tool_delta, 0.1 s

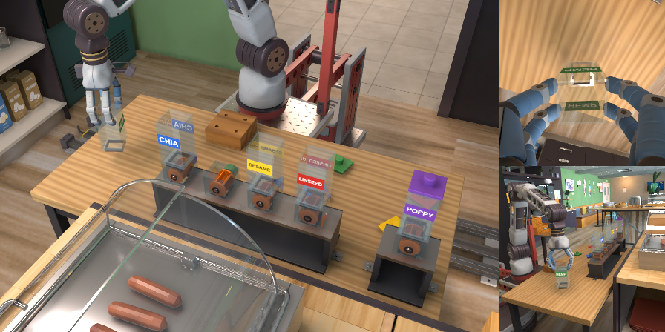R -366 713 1041, 0 100 -1, -3 -1 -100, 51, tips 19 -34 146, 18 33 146, -18 34 146, -18 -34 146. Base. Camera 865, -1 65 76, 100 1 0

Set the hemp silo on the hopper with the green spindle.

R549518479499502484485t500532488i500455480m500454479r500546479 B500500500
